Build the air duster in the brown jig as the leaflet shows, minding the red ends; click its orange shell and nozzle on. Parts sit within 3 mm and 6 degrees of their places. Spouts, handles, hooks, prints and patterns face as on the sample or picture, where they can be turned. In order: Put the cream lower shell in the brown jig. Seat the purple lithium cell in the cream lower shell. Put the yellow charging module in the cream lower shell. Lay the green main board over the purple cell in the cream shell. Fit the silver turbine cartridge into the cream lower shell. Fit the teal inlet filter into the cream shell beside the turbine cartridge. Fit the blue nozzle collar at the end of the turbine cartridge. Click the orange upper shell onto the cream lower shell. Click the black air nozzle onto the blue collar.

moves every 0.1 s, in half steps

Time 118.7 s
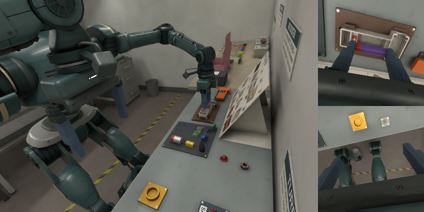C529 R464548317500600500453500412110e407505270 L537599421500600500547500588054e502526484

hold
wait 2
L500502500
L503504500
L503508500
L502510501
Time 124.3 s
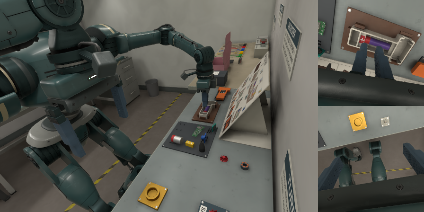C529 R464548317500600500453500412110e407505270 L535597416500600500534500594019e504527482

L447492405500424500508e531500440
L442500395500416500500e534502424
L444500394500414500508e532504417
L442500395499416502500e527506413
L443500398499416502508
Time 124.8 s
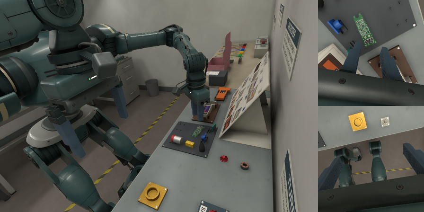C529 R464548316500600500453500412110e407505270 L522596392500600500471500596035e512528462

L446500401500418500500
L449502409502424501500
L464510432500446500500
L479516460500468500500
L492514485500484500500
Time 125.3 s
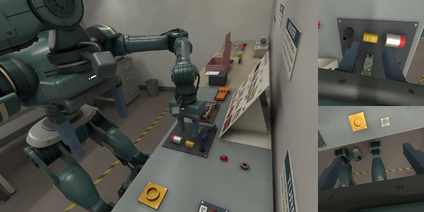C529 R464548316500600500453500412110e407505270 L510598370500600500421500561043e514531443

L498506496
hold
hold
L500502500
L500506500
L502510501500500500497
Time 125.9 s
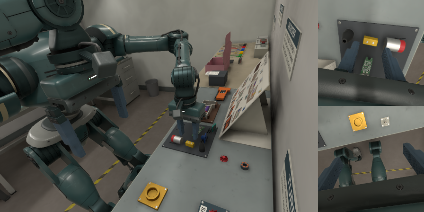C529 R464548316500600500453500412110e407505270 L510599369500600500419500559043e514532442

L502512501
L502512501
L500512500
L500510500
L502510501498500499500
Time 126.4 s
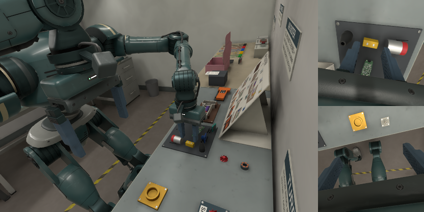C529 R464548316500600500453500412110e407505270 L510602369500600500419500559040e514533442

L502512501
L502512501499500502497
L501510498
L500510500500500500500e500500497
L498512499e500500497
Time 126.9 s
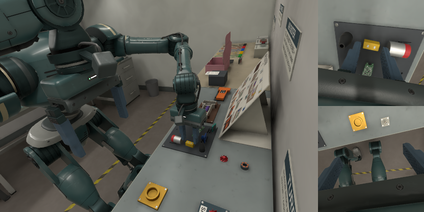C529 R464548316500600500453500412110e407505270 L510605369500600499419500559037e514534442

L500510500e500500497
L500512500
L500512500
hold
L500504500
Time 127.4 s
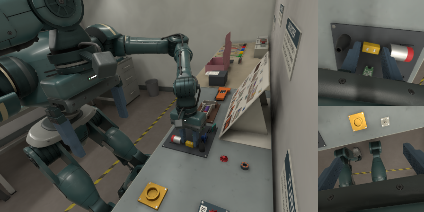C529 R464548316500600500453500412110e407505270 L510607369500600499419500559037e514535442

hold
L500500500500500500490
hold
hold
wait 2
L500500500500500500497
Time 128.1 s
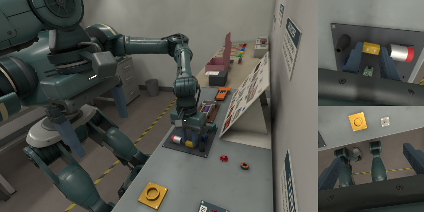C529 R464548316500600500453500412110e407505270 L510607369500600499419500559030e514535442

hold
hold
L500482500
L502462501
L505444507
L510440519500498500500
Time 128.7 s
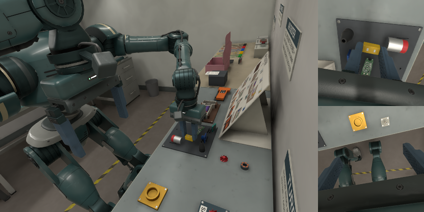C529 R464548316500600500453500412110e407505270 L511599370500600499419501559030e514532443

L525454545500496500500
L540478574502494501500
L549494590500492500500e489486586
L551500594500492500500
L551502597500492500500
